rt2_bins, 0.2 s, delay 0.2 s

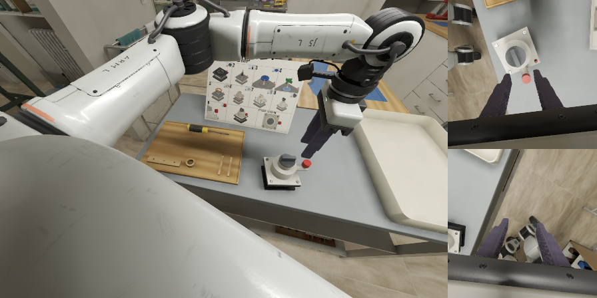R 340 -321 265, 0 0 -100, -80 -60 0, 56. L 485 -21 193, 1 0 -100, 96 27 1, 45. Base. Head 32 52. Camera 133 39 527, 52 32 -79, 53 -85 0

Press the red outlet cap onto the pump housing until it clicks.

0 128 128 128 128 128 128 144 112 162 133 128 128 128 166 128 128 128 128 128
